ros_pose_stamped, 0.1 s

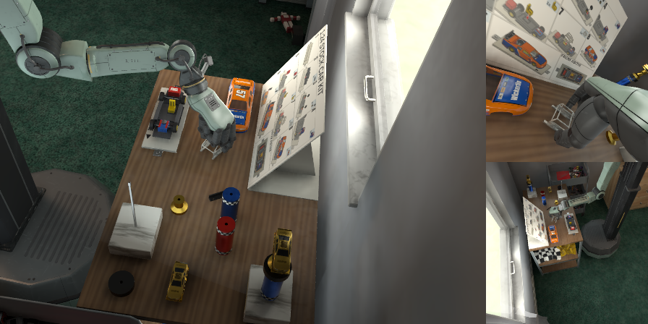R 604 64 815, -5 -8 -100, 88 -47 0, 35, tips 19 19 149, 20 94 150, 8 52 90, -13 48 79. Camera 760 -844 1850, -5 63 -77, 98 18 9
pose: {position: {x: 0.6035, y: 0.0638, z: 0.8150}, orientation: {x: 0.856, y: 0.515, z: -0.039, w: 0.021}}
gripper: {position: 0.0351}
thumb: {thumb_x: 0.0193, thumb_y: 0.0191, thumb_z: 0.1487}
index: {index_x: 0.0197, index_y: 0.0941, index_z: 0.1502}
middle: {middle_x: 0.0080, middle_y: 0.0524, middle_z: 0.0895}
ring: {ring_x: -0.0134, ring_y: 0.0478, ring_z: 0.0793}

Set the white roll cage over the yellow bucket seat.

pose: {position: {x: 0.6038, y: 0.0638, z: 0.8099}, orientation: {x: 0.854, y: 0.519, z: -0.034, w: 0.025}}
gripper: {position: 0.0365}
thumb: {thumb_x: 0.0196, thumb_y: 0.0177, thumb_z: 0.1487}
index: {index_x: 0.0190, index_y: 0.0941, index_z: 0.1503}
middle: {middle_x: 0.0080, middle_y: 0.0525, middle_z: 0.0903}
ring: {ring_x: -0.0134, ring_y: 0.0476, ring_z: 0.0797}
